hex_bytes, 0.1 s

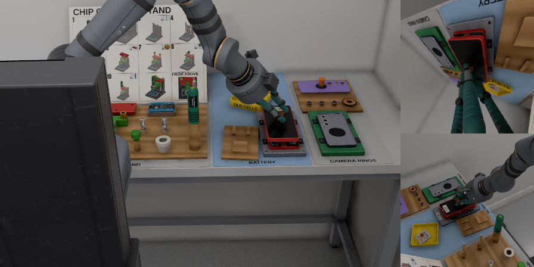R 199 691 1127, 55 76 33, -67 64 -37, 19. Base. Camera 1568, -1 55 83, 100 2 0

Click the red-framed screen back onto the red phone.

7FF809811800800800FFF800800800
